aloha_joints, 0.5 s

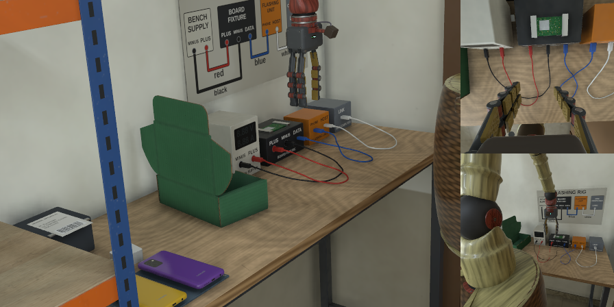R joints -15 22 35 87 1 36 -8, 586 150 193, -1 0 -100, 38 -92 -1, 66. Torso joints 375. Camera -880 1121 617, 85 -43 -31, -47 -88 -7
[-0.259, 0.383, 0.607, 1.517, 0.012, 0.637, -0.144, 0.50, 0.375]

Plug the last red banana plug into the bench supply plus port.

done
